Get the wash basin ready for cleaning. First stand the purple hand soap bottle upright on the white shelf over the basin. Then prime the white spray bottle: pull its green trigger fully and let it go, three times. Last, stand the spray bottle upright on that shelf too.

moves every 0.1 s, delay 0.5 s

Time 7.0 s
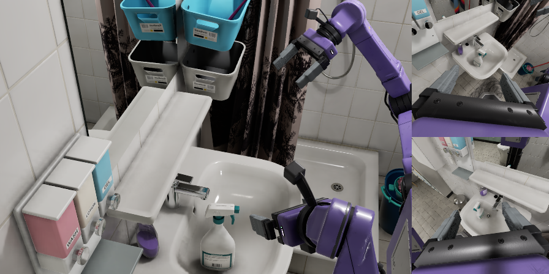C539 R554661513428560464454499589094e647692529 L534659391476564573594495535094e566680291

hold
R496503496499499500500
R490508490497499500500
R479516480494498501500
R469523471491497501500
R463529464489496500500
R459532461489497499500
R459534460489500498500
R459535460490502496500
R460537461490505494500
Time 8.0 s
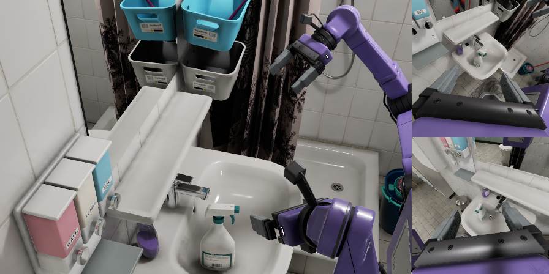C539 R549664509429558460453502588094e647693529 L534659391476564573594495535094e566680291

R460537461492507492500
R460539461493510490500
R461540461495513488500
R463542462497515487500
R464542463499517486500
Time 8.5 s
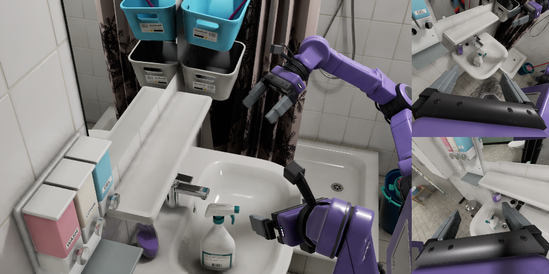C539 R532679492431553451452518586094e641693530 L534659391476564573594495535094e566680291

R465543464501518487500
R465543466504520488500
R467543467507520490500
R468543469509521492500
R470542470511520495500
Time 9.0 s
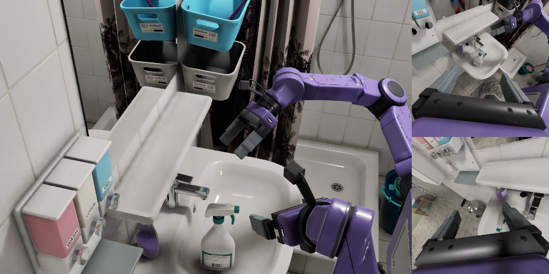C539 R515696476433560457471532590094e629687527 L534659391476564573594495535094e566680291

R471541472512520498500
R472541474513520500500
R472542476513520502500
R473544479514519505500
R474546482514518508500
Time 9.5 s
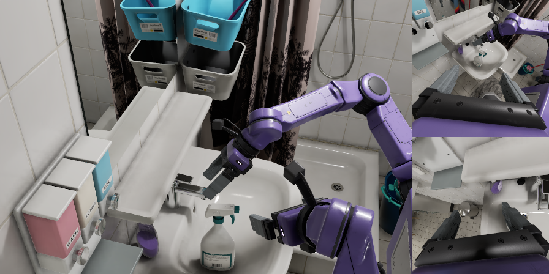C539 R500715461435574482504527596094e611676514 L534659391476564573594495535094e566680291

R476547488514517511500
R479548494513516513500
R482549502512514515500
R485548509512512517500
R487546514512510518500
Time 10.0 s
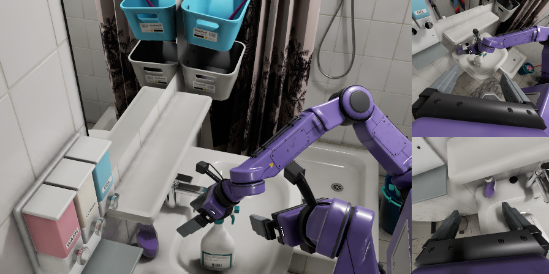C539 R488734451434574515531509594094e592670491 L534659391476564573594495535094e566680291

R490543516512509518500
R493535515510507516500
R495525511508505512500e488531485
R497514507505503508500e492523495
R499507504
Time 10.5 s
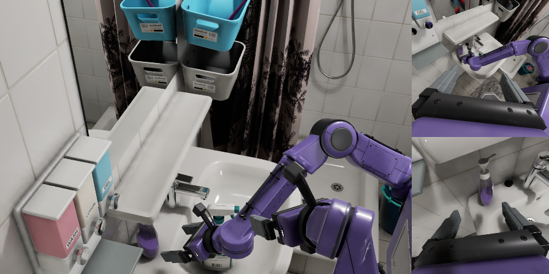C539 R480755450428555542551500586094e578678469 L534659390476564573594495535094e566680291

R500502502501501502500
hold
hold
R499500500500500500496
R493503504500501500500
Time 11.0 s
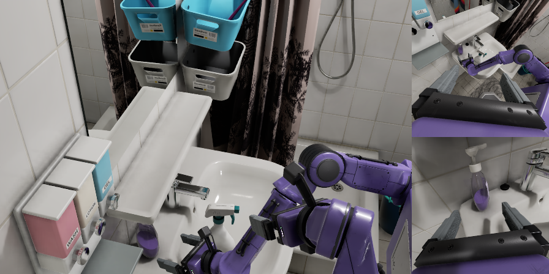C539 R477768455424535554558500582094e571692460 L534659390476564573594495535094e566680291

R486507509500503500495
R476511516500505500500
R469513520500506500500
R468512523
R470509523500502500500
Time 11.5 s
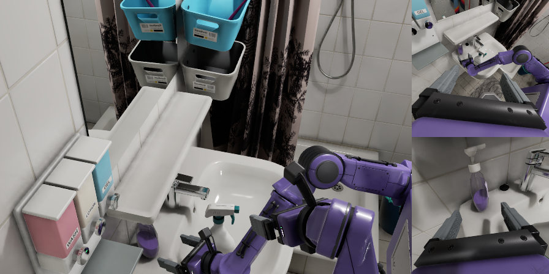C539 R477768455424534555558500581090e571693460 L534659390476564573594495535094e566680291

R472506523
R474505522
R478505519
R482504515
R489502509
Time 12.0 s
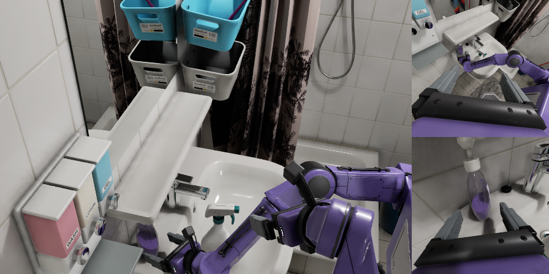C539 R465773463428534560564500577085e568705459 L534659390476564573594495535094e566680291

hold
hold
R500500500500500500495
hold
R500500500500500500495
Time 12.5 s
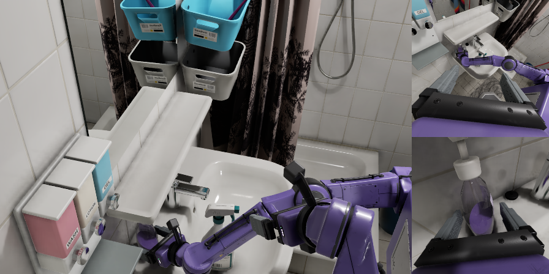C539 R455775471428534560564500577085e568719459 L534659391476564573594495535094e566680291

hold
R500499500500500500495
hold
R500500500500500500495
hold
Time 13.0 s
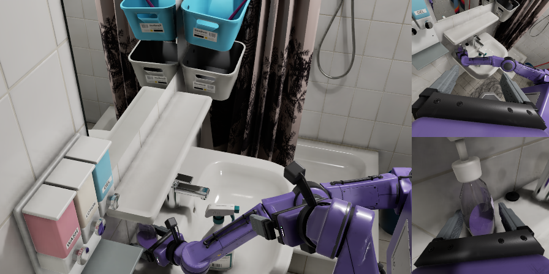C539 R455775472428534560564500577076e568721458 L534659391476564573594495535094e566680291

R500500500500500500495
hold
R501500500500500500495
hold
R500500500500500500495
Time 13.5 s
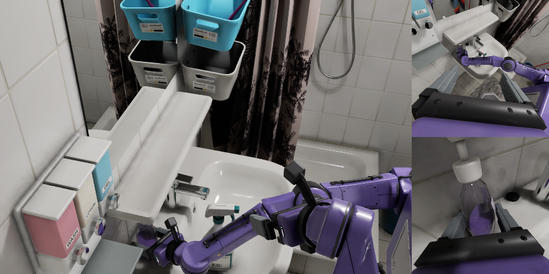C539 R455775472428534560564500577066e568721458 L534659391476564573594495535094e566680291

R500500501
hold
hold
hold
hold
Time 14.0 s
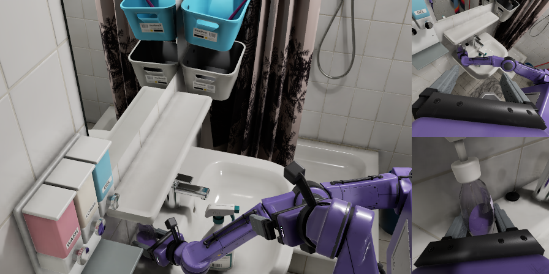C539 R455775472428534560564500577057e568721458 L534659391476564573594495535094e566680291

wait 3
R507495498
R516491494
R532489487
R545491481500499500500
R556492477
R558489476500499500500e509447498
R554479478500498500500
R545465483500497500500
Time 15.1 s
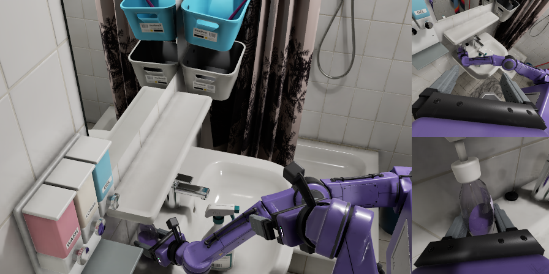C539 R457774471428534560564500577056e568717460 L533659391476564573594495535094e566680291

R531451490500497500500
R517440496501497500500
R507435500501496500500
R502433501500496500500
R501433502500496500500e529463516
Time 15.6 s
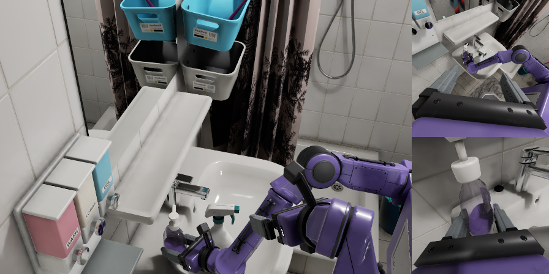C539 R478770462426534558562501579056e571693462 L534659391476564573594495535094e566680291

R500433502500496500500e530467514
R501433502500496500500e530470514
R500434503500496500500e529475515
R494435504500495500500e524481515
R485440508500495500500
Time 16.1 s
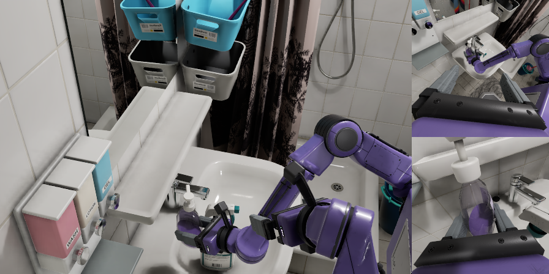C539 R487746459423534554557500582056e581673468 L534659391476564573594495535094e566680291

R469454512500496501500
R454471516500497501500
R443487518
R439496518501498500500
R446508516501498500500
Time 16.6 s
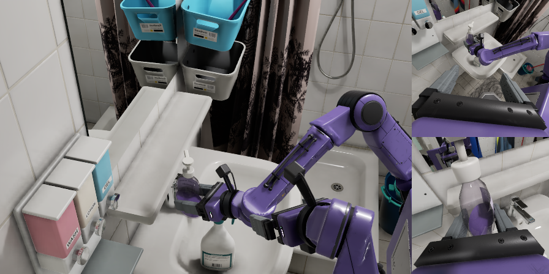C539 R486717460420535549552500585056e593660474 L534659391476564573594495535094e566680291

R458516513
R475522508
R488521504500499501500
R497516500
hold
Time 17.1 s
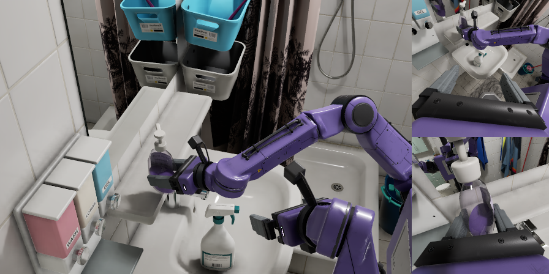C539 R467704467418535545548500588056e587667476 L534659391476564573594495535094e566680291

hold
hold
R500501500500500500530
hold
hold
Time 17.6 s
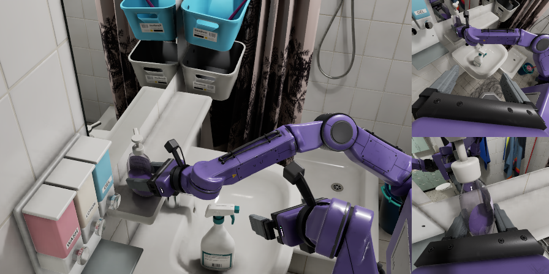C539 R455711471417534544547500589056e579677474 L534659391476564573594495535094e566680291

hold
R505499498
R513499494
R524498488
R535498482
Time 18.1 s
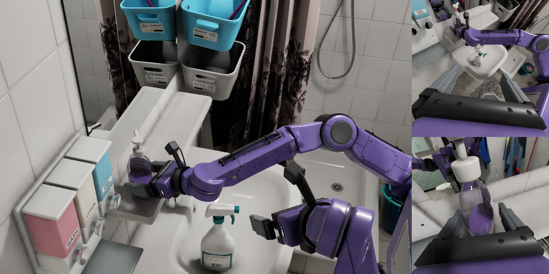C539 R456712470417534544546500589086e579678474 L534659391476564573594495535094e566680291

R543498478500502501500e522470497
R548499475501504501500e523469491
R541501479502504501500e516480496
R526501487e504499512
Re493518528
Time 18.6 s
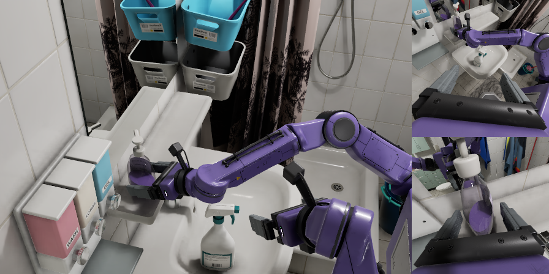C539 R459712469417534544546500589086e581675475 L534659391476564573594495535094e566680291

Re487530534
Re486535533
Re487537529
Re487539526
R505501497501502501497e489534518
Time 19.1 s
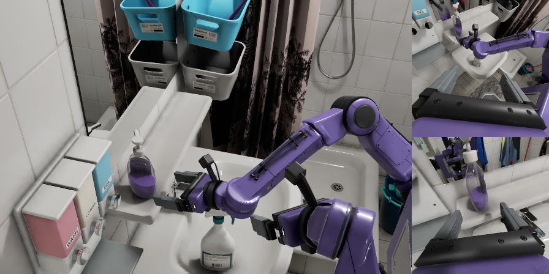C539 R476712459418532547549499587086e589665475 L534659390476564573594495535094e566680291

R519505491503508503497e491515500
R530513485505514504500
R531523479506518505500
R525532478507520505500
R519540477507521505500
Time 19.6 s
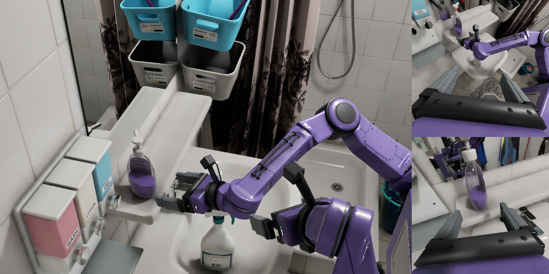C539 R477712459418533547550499587086e583679489 L534659391476564573594495535094e566680291

R517543478507521504500
R519544481506521503500
R524544485505521503500
R529546493505521502500
R534549501504520502500
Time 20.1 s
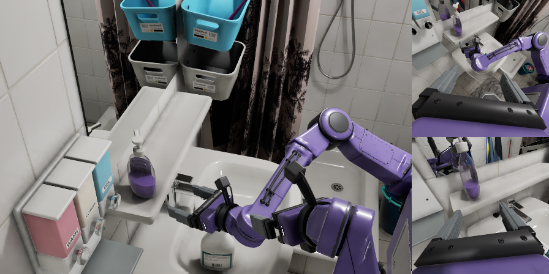C539 R487719453427525564565497576083e578682480 L534659391476564573594496535094e566680291

R537549512503520501500
R538546521503519500500
R537539529503518500500
R534532530502517500500
R528523526501514500500
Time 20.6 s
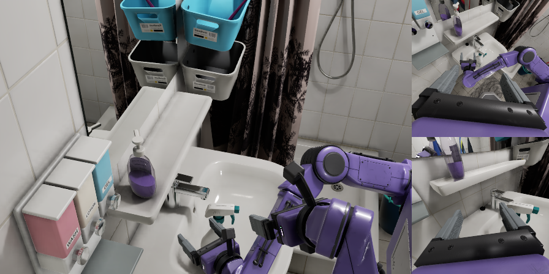C539 R496738446450515585586495551083e572690455 L534659390476564573594495535094e566680291

R519514519501510500500
R511507510
R504503504
hold
hold
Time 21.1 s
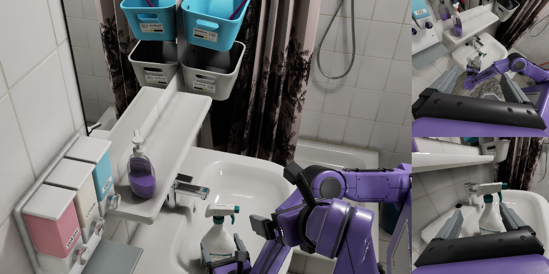C539 R511757455476509597597494525083e570699449 L534659391476564573594495535094e566680291

hold
hold
R498500505500503500500
R496501510500507500503
R493502518500513500500
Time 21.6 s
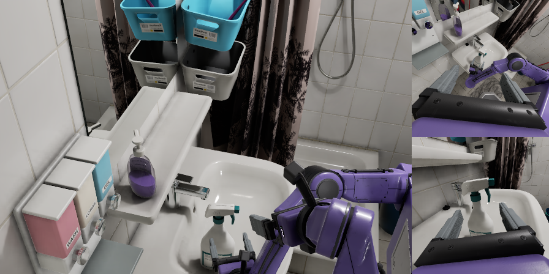C539 R517761459484509598598494516083e570701450 L534659390476564573594495535094e566680291

R491503523500517500500
R492503529500517500500
R495502533500514500500
R498501535500508500500
R501501534
R503501530
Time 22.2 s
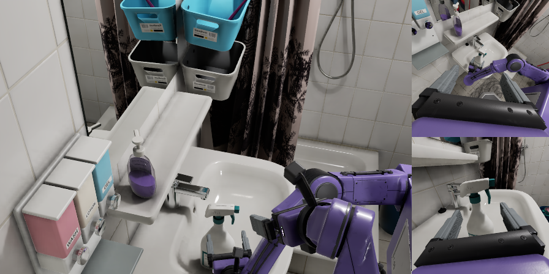C539 R515761463494508599600493506086e569703450 L534659390476564573594495535094e566680291

R503500525
R501499515
R500499507
hold
R501500500500500500460
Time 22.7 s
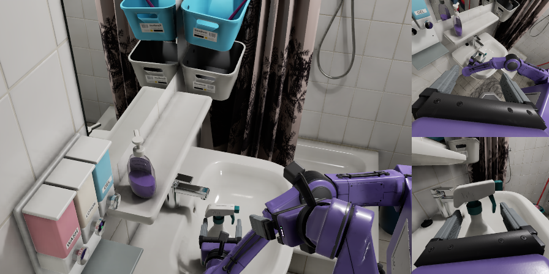C539 R513762477510508599599493490086e568709454 L534659391476564573594495535094e566680291

R501500500500500500460
R501500500499500500465
hold
R500500500
hold
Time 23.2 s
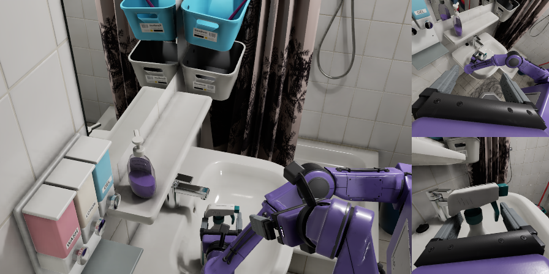C539 R514762483510508599599493491086e568707459 L534659391476564573594495535094e566680291

hold
hold
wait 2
R500500500500500500529
hold
hold
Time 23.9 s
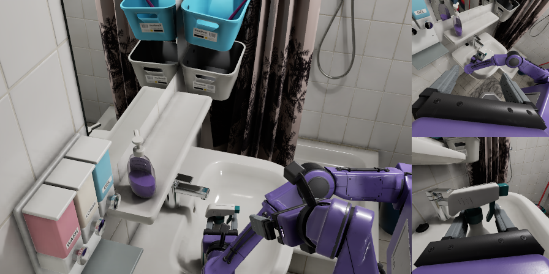C539 R514762482510509599599493491057e568707459 L534659391476564573594495535094e566680291

hold
R500500501500500500460
R500500501500500500460
R500499500500500500465
R500499500
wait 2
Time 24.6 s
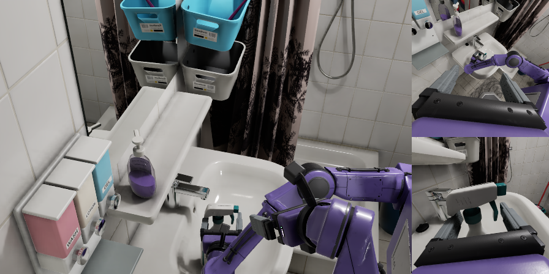C539 R514762482510509599599493491086e568707459 L534659391476564573594495535094e566680291

R500499500500500500529
hold
hold
hold
R500501500500500500460
R501500500500500500460
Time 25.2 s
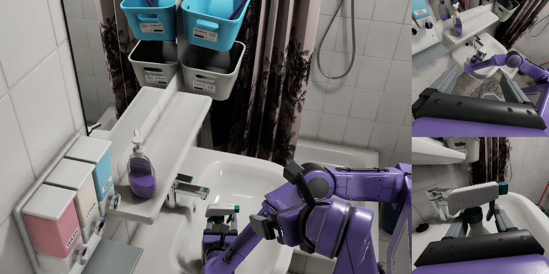C539 R514762483510509599599493491056e568707459 L534659391476564573594495535094e566680291

R501500500500500500460
R500500500500500500490
R500499500500500500490
R500499500500500500490
R500499500500500500529
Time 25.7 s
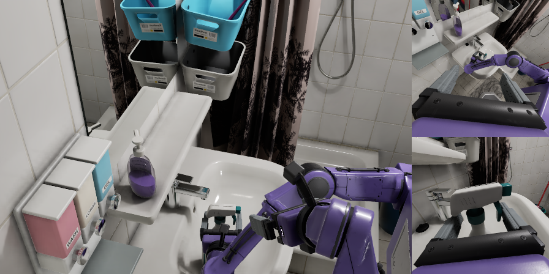C539 R514762483510509599599493491085e568707459 L534659391476564573594495535094e566680291

hold
hold
hold
hold
hold
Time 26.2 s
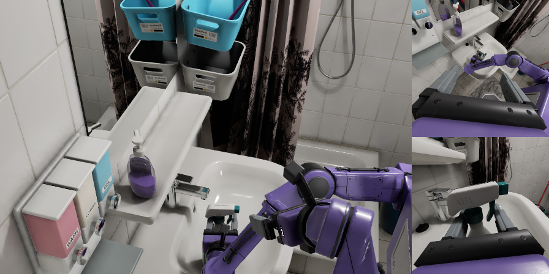C539 R514762482510509599599493491072e568707459 L534659391476564573594495535094e566680291

R500509501500500501500
R499516501500501502500
R499521500501501503500
R498519500501500504474
R499512498501500504500
R499505496500500504473
R499501495
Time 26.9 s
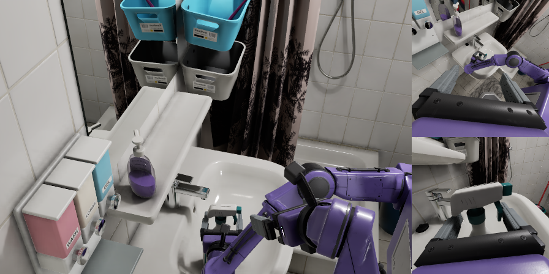C539 R514763482510509599599494491086e568707459 L534659390476564573594495535094e566680291

R499499496
R499496498502500500500
R499493499504500500496
R499491500505500500500
R500491500505500500500
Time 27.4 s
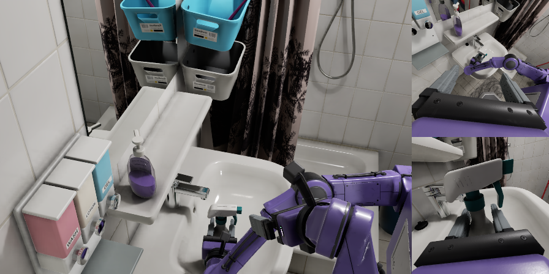C539 R514769482510508599599499490048e568714458 L534659391476564573594495535094e566680291

R500494500504500500500
hold
hold
R500500500500500500460
R501500500500500500460
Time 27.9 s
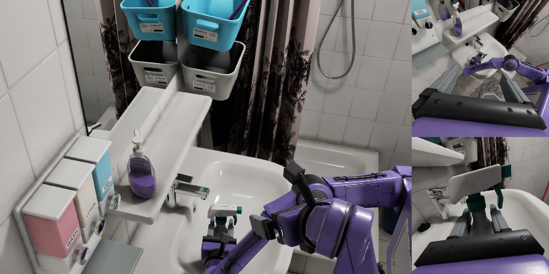C539 R513767481510504599599500490044e568714456 L534659391476564573594495535094e566680291

R501500500500500500467
hold
R501498500
R501490501
R500478501
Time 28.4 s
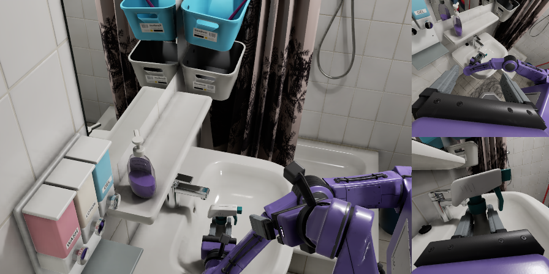C539 R513765481510502599599500490030e568714455 L534659391476564573594495535094e566680291

R499458501500499500500
R500443501500497501500
R500434503501491501500
R499433506501485501500
R497435509501481501500
R496437510500478501500
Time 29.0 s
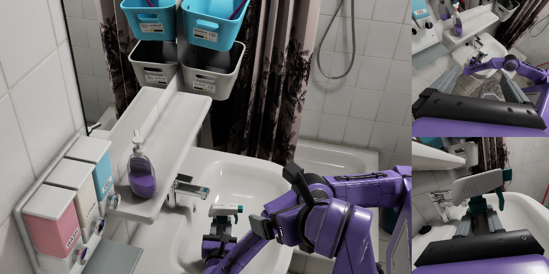C539 R513763481510502599599499490030e568711455 L533659391476564573594495535094e566680291

R496439510500478501500
R495439509501477500500
R494439508501477500500
R493437509501477500500
R491436509501477501500e543475543
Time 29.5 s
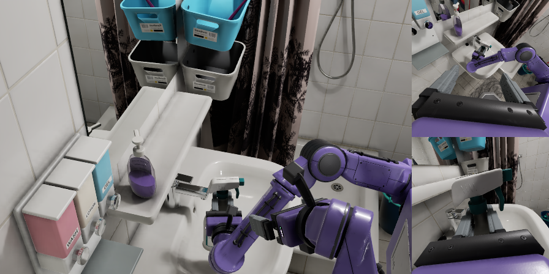C539 R512738483495502600600500505030e573687463 L533659391476564573594495535094e566680291

R489435510501477501500e544482544
R488434510501477501500
R487433511501477501500
R485433511501477501500
R481435512501478501500
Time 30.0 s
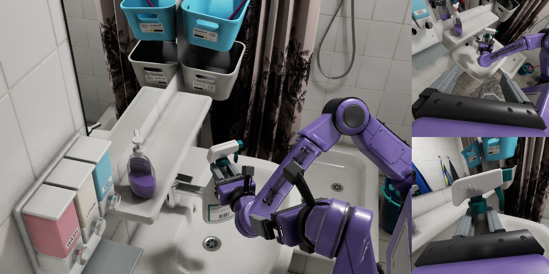C539 R509712487461503592592500539030e588668481 L533659391476564573594495535094e566680291

R471443513501479500500
R459455516501481500500
R446472517500485500500
R439486518500489500500
R436497516501492500500
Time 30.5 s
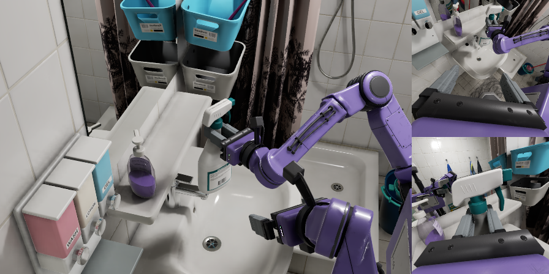C539 R504684492432502573573500569030e607664501 L534659391476564573594495535094e566680291

R440503515501494500500
R453511511501495500500
R469519507
R485522503
R495520500
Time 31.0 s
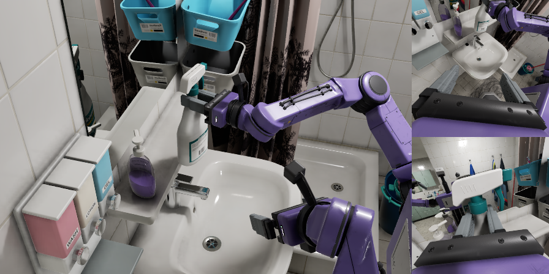C539 R485667499415502552553501585030e606672509 L534659391476564573594495535094e566680291

R500512499
hold
R502500499
hold
hold
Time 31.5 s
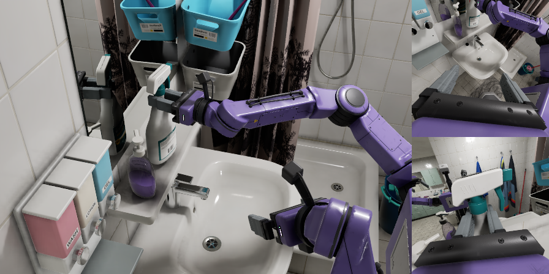C539 R466672504411502546546500589030e595679504 L533659391476564573594495535094e566680291

R501498500500500500500
hold
hold
hold
R501498500500500500500
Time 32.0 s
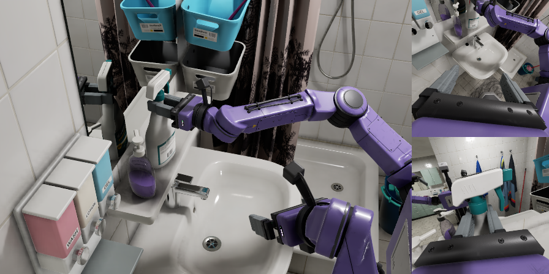C539 R466675504412501547547500588030e594680505 L534659391476564573594495535094e566680291

hold
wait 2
R502498499500500500512
R502499499
hold
hold
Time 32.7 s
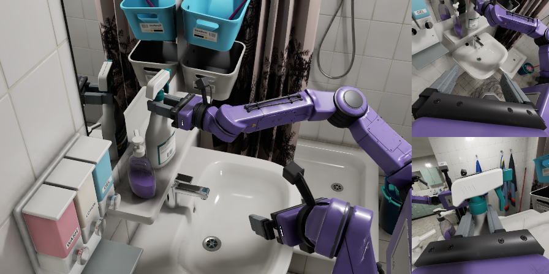C539 R465675504412502547547500588030e594680504 L533659391476564573594495535094e566680291

hold
R503502499
R510502495
R522501489500500501500
R533500482
R542500478
